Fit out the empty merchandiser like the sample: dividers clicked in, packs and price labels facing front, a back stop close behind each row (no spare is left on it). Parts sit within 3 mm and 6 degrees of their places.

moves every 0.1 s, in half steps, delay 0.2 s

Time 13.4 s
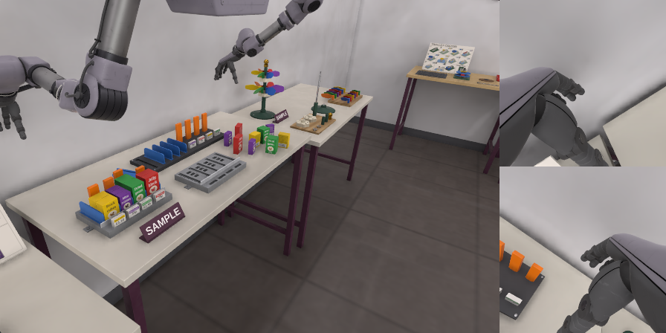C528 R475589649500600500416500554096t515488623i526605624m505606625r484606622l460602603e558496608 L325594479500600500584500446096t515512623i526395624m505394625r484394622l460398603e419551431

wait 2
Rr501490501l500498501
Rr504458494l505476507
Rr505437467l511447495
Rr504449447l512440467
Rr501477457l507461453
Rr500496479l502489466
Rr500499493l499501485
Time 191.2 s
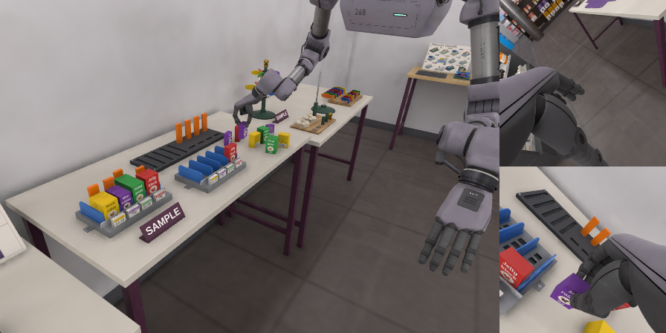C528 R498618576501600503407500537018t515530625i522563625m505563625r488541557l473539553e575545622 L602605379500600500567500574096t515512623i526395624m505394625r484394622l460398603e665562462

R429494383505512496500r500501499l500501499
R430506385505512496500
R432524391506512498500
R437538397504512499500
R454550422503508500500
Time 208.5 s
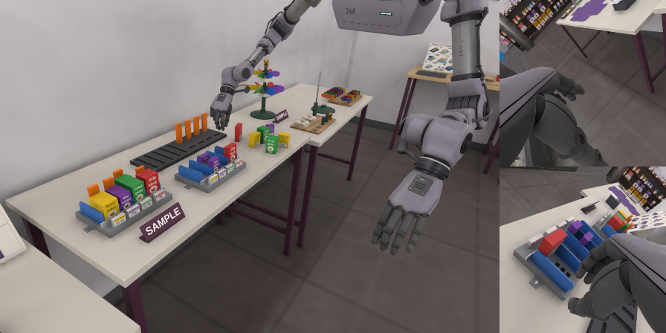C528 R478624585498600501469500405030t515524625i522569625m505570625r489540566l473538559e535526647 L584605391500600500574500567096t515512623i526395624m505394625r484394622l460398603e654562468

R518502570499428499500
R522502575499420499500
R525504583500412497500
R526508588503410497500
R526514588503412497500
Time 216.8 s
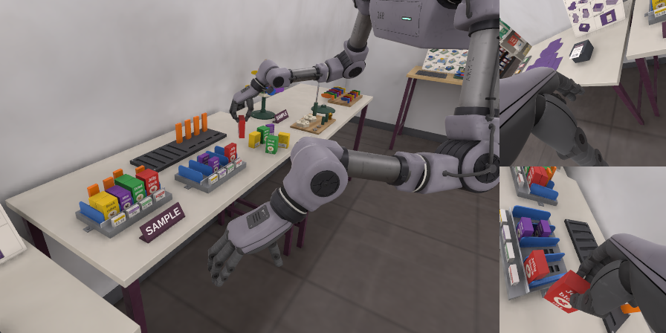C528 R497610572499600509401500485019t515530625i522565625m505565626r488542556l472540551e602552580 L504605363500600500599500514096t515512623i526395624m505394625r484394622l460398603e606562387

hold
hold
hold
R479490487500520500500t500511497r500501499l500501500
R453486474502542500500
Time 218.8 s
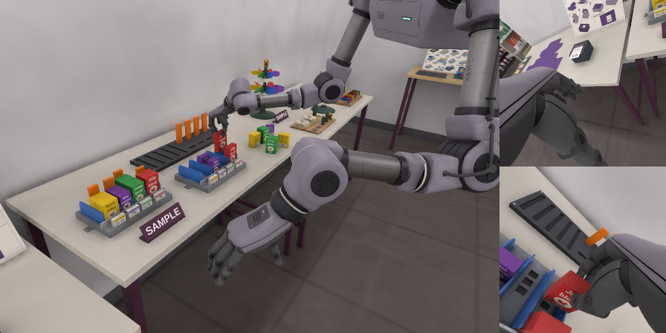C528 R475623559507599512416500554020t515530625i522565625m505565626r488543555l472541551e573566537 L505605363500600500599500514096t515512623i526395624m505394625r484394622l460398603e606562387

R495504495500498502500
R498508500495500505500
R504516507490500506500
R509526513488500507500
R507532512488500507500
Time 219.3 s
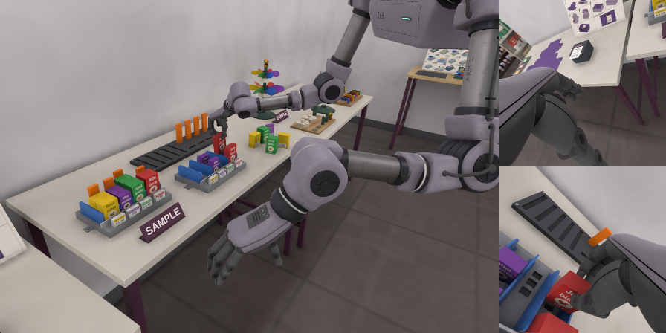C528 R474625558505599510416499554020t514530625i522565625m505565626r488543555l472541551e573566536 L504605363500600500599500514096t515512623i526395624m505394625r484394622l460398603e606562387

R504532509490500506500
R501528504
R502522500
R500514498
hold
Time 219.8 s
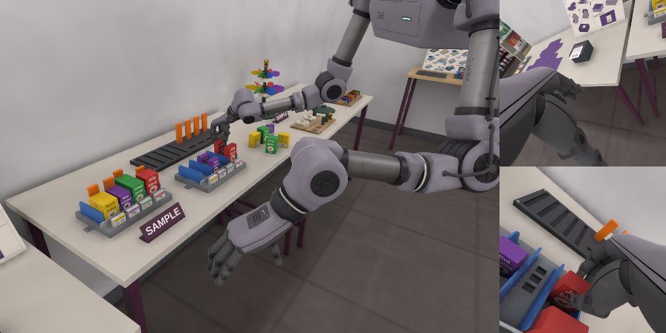C528 R476633560501600502416499553020t514530625i522565625m505565626r488543555l472541551e575566540 L504605363500600500599500514096t515512623i526395624m505394625r484394622l460398603e606562387

hold
Rt502511497m500493497
R500502500
Rt502508498i500496499m500495498
Rt500503500i500499500m500499500
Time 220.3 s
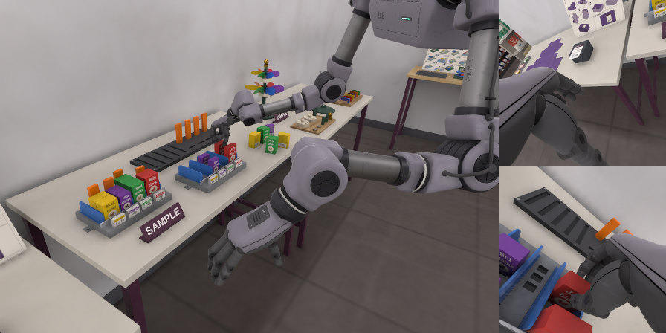C528 R476634560500600502416499554020t514530625i522565625m505565626r488543555l472541551e575566540 L504605363500600500599500514096t515512623i526395624m505394625r484394622l460398603e606562387

Rt499500500i500501500m500501500
hold
Rt500500499i500501500m500501500
Rt500499499i500502500m500502500
Rt500497500i500503500m500504500
Rt501494500i500505500m500505500r500499503l500499502
Rt501496500i500503500m500503500r500498506l501498505
Ri500501500m500501500r500498507l501498506
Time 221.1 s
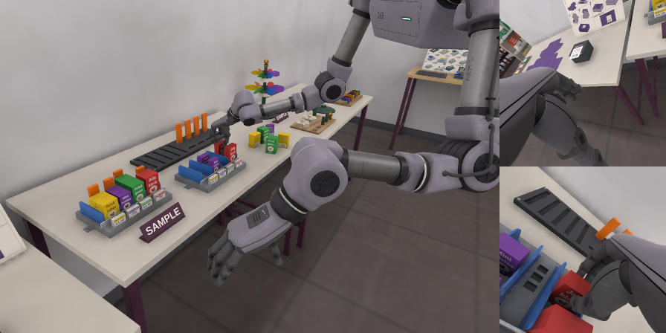C528 R476635560500600502416499554025t514527624i522567625m505567626r488543555l472541551e575566540 L504605363500600500599500514096t515512623i526395624m505394625r484394622l460398603e606562387

R500494500r500498506l500498505
R500468500r500499505l500499504
R507440504500504500500
R535438525500524500500
R571456548500548500500
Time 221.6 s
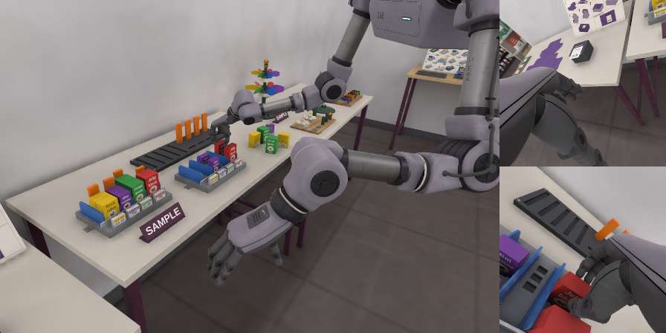C528 R476632560500600502416499554032t515523624i523570625m505570626r489540564l473538558e576566540 L504605363500600500599500514096t515512623i526395624m505394625r484394622l460398603e606562387

R594480562498562500500
R601494567498568500500
R604504570500572500500
R608510573500574500500
R604516570500572500500
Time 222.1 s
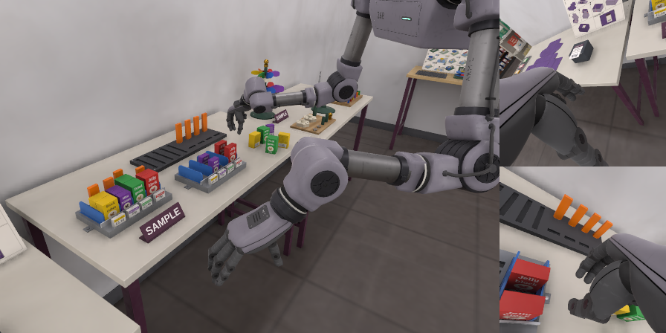C528 R493622572501600501444500583032t515523624i523570625m505570626r489540566l473538559e589566548 L504605363500600500599500514096t515512623i526395624m505394625r484394622l460398603e606562387

R604520570500572500500
R603526570500570500500
R599532567500568498500
R580538554500554498500
R549536534500534500500
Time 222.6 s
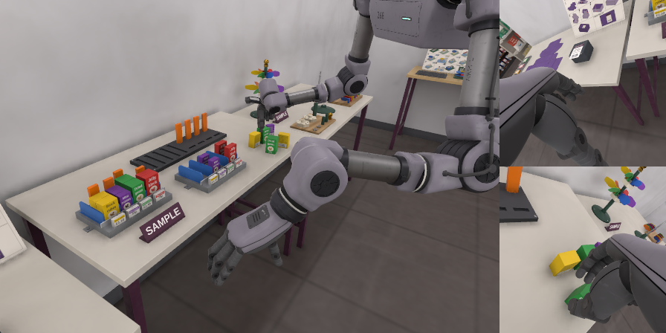C528 R521626590499600500506500600032t515523624i523570625m505570626r489540566l473538559e601563560 L504605363500600500599500514096t515512623i526395624m505394625r484394622l460398603e606562387

R525524516500518500500
R509510506
hold
hold
R500502500t500498500i500502500m500502500
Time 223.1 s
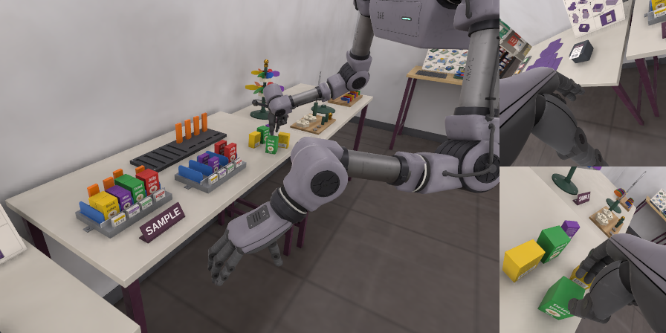C528 R533633598499600500535500594032t515523624i523570625m505570626r489540566l473538559e603560565 L504605363500600500599500514096t515512623i526395624m505394625r484394622l460398603e606562387

R498504500t500495500i501506500m500505500
R499506498t500491500i501509500m500508500
R499506498t500489500i501510500m500510500
R500506500500498500500i501507500
R498506500
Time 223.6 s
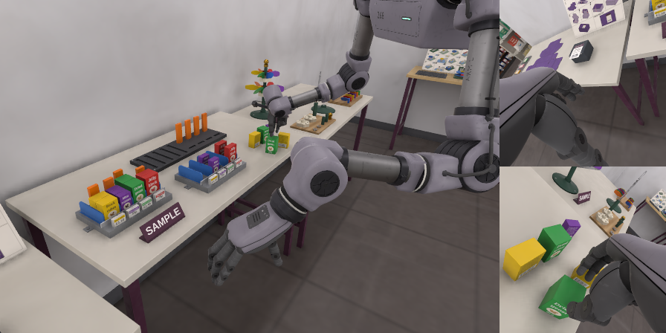C528 R533634598500600500535500594045t515517624i523577625m505577626r489540566l473538559e602561564 L504605363500600500599500514096t515512623i526395624m505394625r484394622l460398603e606562387

R498508500i500502500
R498508500
R500516500
R502524499
R500528498500498500500
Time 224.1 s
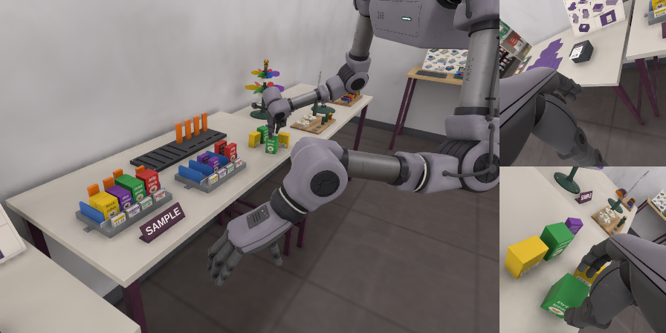C528 R533636598500600500534500594057t515511624i524583625m505582626r489540566l473538559e601561563 L504605363500600500599500514096t515512623i526395624m505394625r484394622l460398603e606562387

R500524500
R500514500
R500504500
hold
hold
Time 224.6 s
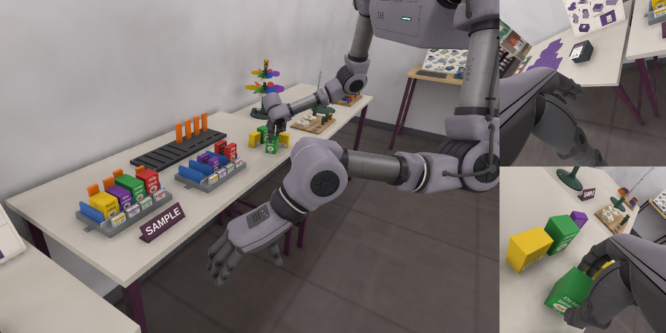C528 R533642598500600500533500594057t515511624i524583625m505582626r489540566l473538559e600562560 L504605363500600500599500514096t515512623i526395624m505394625r484394622l460398603e606562387

Rt500503500i500498500m500498499
Rt500506500i499495500m500495499
Rm500495500
Rt500505500i500495500m500495500
Rt500504500i500495500m500496500
Rt500504500i500495500m500495500
Rt500504500i500495500m500495500
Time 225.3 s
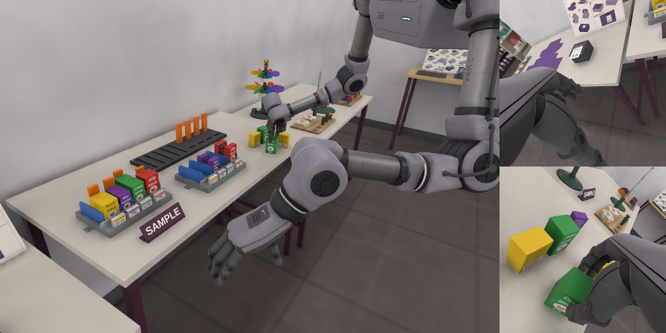C528 R533642598500600500533500594046t515516624i523578625m505577625r489540566l473538559e600563560 L504605363500600500599500514096t515512623i526395624m505394625r484394622l460398603e606562387

Rt500501500i500499500m500499500
Rt501506499i500499500m500499499r500500499l500500499
Rt501511498i500497499m500497498r500500497l500500497
R500498500t501512498i500496499m500496499
R500480500t501511498i499493499m500494499r500500497
R495460497500498498500r500500497l500500498
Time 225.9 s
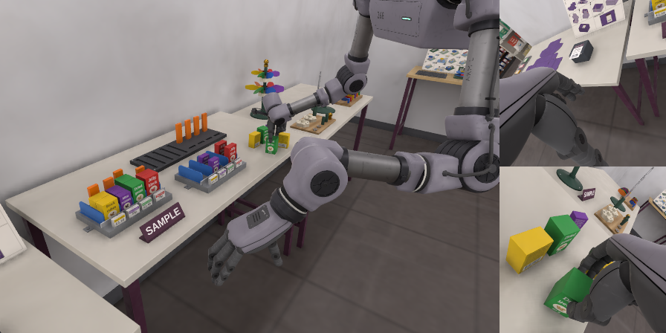C528 R533642598500600500533500594041t515519624i523575625m505575625r489540565l473538558e600562560 L504605363500600500599500514096t515512623i526395624m505394625r484394622l460398603e606562387

R473438477500484498500l500500498
R448426451499466498500r500500497l500500498
R429426429499452496500r500501497l500501498
R418436421499446494500
R411444415499444496500r500501498l500501498
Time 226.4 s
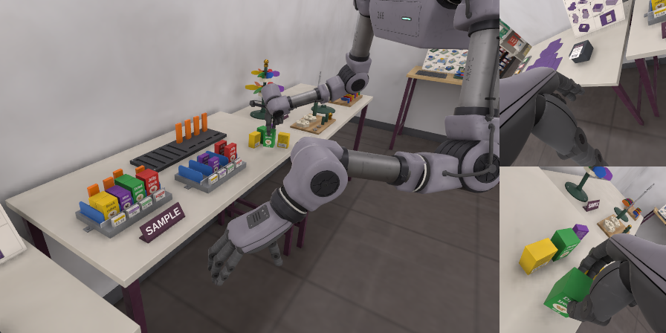C528 R529632594501600500525500597039t515520624i523574625m505574625r489540561l473538555e601562561 L504605363500600500599500514096t515512623i526395624m505394625r484394622l460398603e606562387

R410446413501440496500
R412454413501440496500
R410458411501440496500r500501499l500501499
R408464410501440496500
R408470410501438494500
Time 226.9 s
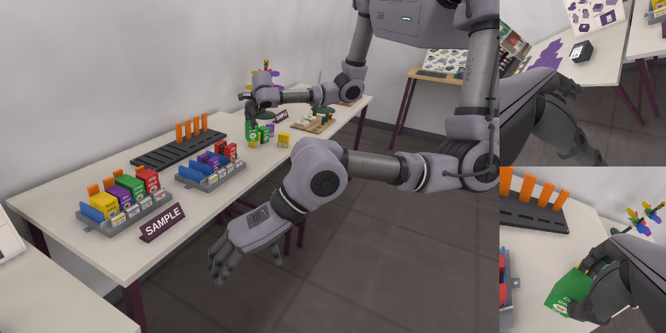C528 R505615570506600502469500595039t515519624i523574625m505574625r488541557l473539552e592567544 L504605363500600500599500514096t515512623i526395624m505394625r484394622l460398603e606562388

R405484407503436495500
R410498411503440497500
R432522430502454499500
R459540457500470500500
R484532482
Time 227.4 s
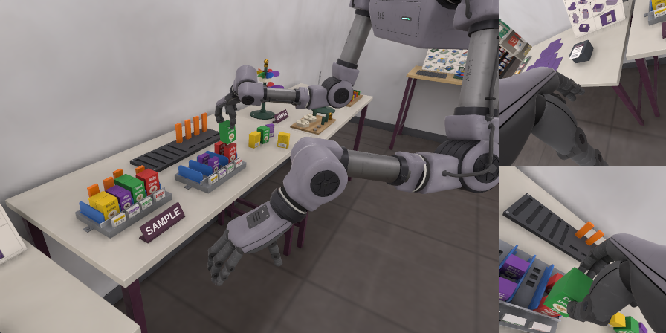C528 R480609547508599508424501565039t515519624i523574625m505574625r488542556l472540552e577567527 L504605363500600500599500514096t515512623i526395624m505394625r484394622l460398603e606562388

R497514495
R500502502500500502500
R501502502
hold
hold
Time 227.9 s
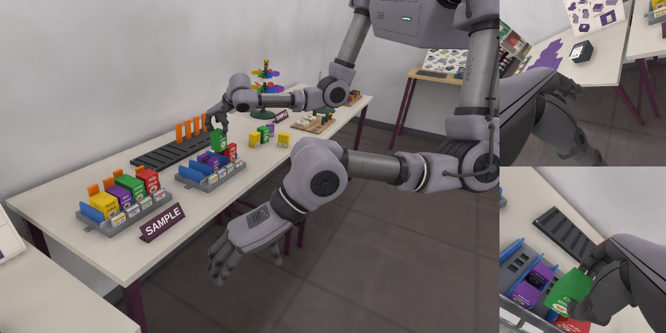C528 R475614541507599510416500554039t515519624i523574625m505574625r488542556l472540552e574566524 L504605363500600500599500514096t515512623i526395624m505394625r484394622l460398603e606562388

R500506502500498498500
R500514502
R500526502
R501536502
R501538504
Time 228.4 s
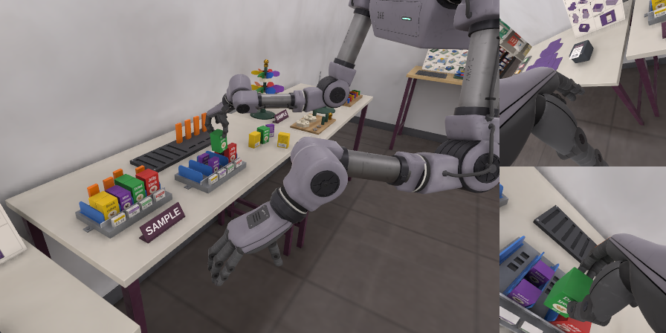C528 R475616541507599510415501553039t515519624i523574625m505574625r488542556l472540552e574566524 L504605363500600500599500514096t515512623i526395624m505394625r484394622l460398603e606562387

R501536504
R501526502t500511498r500501499l500501499
R500516500
R497508495
R496504493
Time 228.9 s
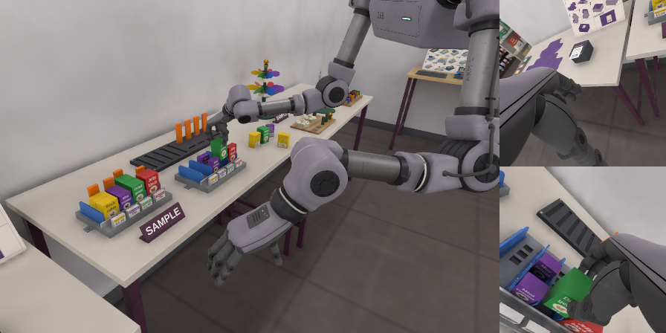C528 R475624542507599510415501553039t515519624i523574625m505574625r488542556l472540552e573566525 L504605363500600500599500514096t515512623i526395624m505394625r484394622l460398603e606562387

R499508498495500503500
R504518507490500506500
R509526513488500507500
R507532512487500509500
R504532507
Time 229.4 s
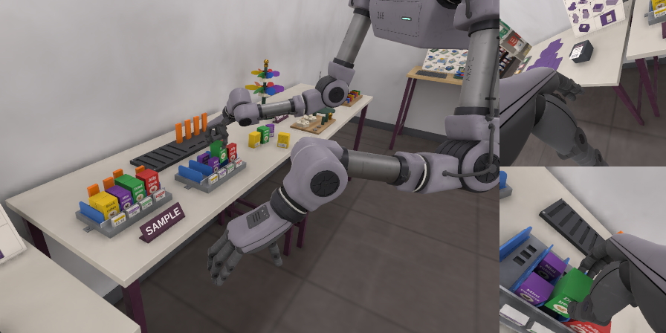C528 R474627541506600508415501553039t514520624i523574625m505574625r488543555l472541551e574566526 L504605363500600500599500514096t515512623i526395624m505394625r484394622l460398603e606562387

R505530503
R502520500
R500514500
R500506500
hold
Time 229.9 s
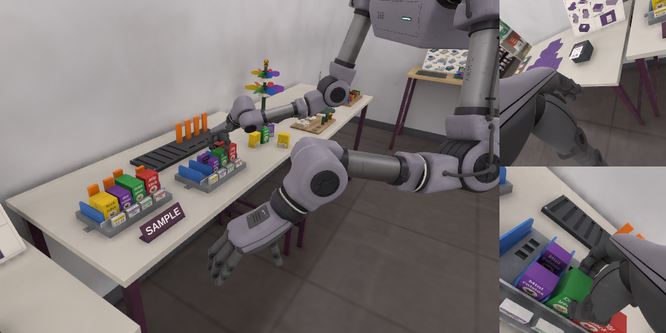C528 R476635543501600501415500553039t514520624i523574625m505574625r488543555l472541551e575566529 L504605363500600500599500514096t515512623i526395624m505394625r484394622l460398603e606562387

hold
Rt501506499i500498499m500497499
Rt500499500i500499500m500499500
Ri500501500m500501500
hold
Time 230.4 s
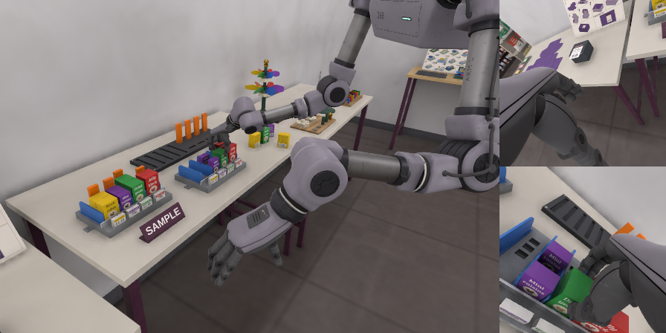C528 R476636543501600502415500553040t514518624i523573625m505573625r488543555l472541551e575566528 L504605363500600500599500514096t515512623i526395624m505394625r484394622l460398603e606562388

Rt500499500i500501500m500502500
Ri500502500
Rt500496500i500505500m500504500
Ri500504500
Rt501498500i500503500m500503500r500498504l500498503
Rm500502500r500499505l500499504
R500482500r500499505l500499504
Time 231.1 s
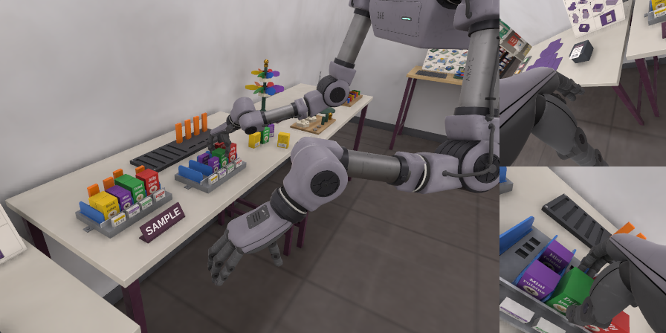C528 R476636543501600501415500553049t514514624i523578625m505578625r488543555l472541551e575566528 L504605363500600500599500514096t515512623i526395624m505394625r484394622l460398603e606562387

R500452500r500499506l500499505
R512434519
R530442556500504500500r500499504l500499504
R548460590500506500500l500499502
R559478605498506500500
